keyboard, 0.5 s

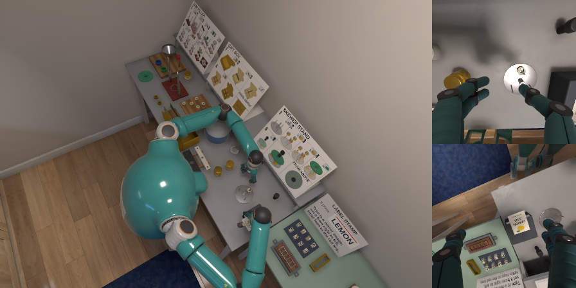R 257 1248 256, 1 100 0, -21 0 98, 126, tips 0 -75 146, 12 74 147, -12 74 147. L 282 1370 571, 0 100 0, 44 0 -90, 49, tips 0 34 145, 12 -33 147, -12 -33 147. Base. Camera 2280, 6 87 49, 100 -7 0

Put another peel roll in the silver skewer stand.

L> a72 r5 w120
